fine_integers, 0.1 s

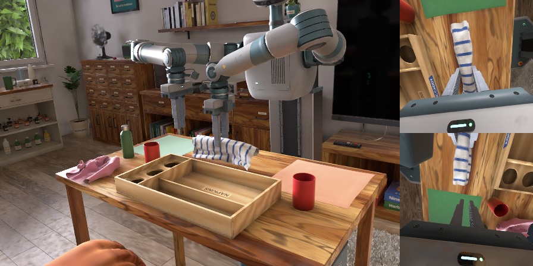R 549 -196 128, 1 0 -100, 100 0 1, 16. L 515 -22 77, 0 0 -100, -100 -1 0, 35. Base. Camera 1450 696 460, -72 -63 -28, -64 76 -6
54917,-19629,12822,22124,22212,21,1619,51538,-2158,7719,-22325,22090,-96,3502,0,0,0

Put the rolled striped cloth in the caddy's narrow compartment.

54905,-19609,12835,22127,22215,22,1619,51917,-1747,9926,-22342,22087,-78,3335,-11,-5,-1
